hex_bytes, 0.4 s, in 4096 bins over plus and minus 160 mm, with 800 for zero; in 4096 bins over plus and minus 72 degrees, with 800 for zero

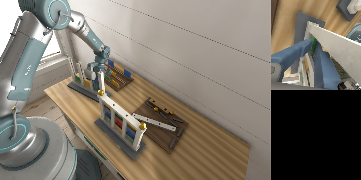R -195 661 617, -17 93 -32, -42 -36 -83, 14. Base. Camera 1500, 8 73 68, 99 -11 0

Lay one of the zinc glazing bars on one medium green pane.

80798344D800800800D82800800800
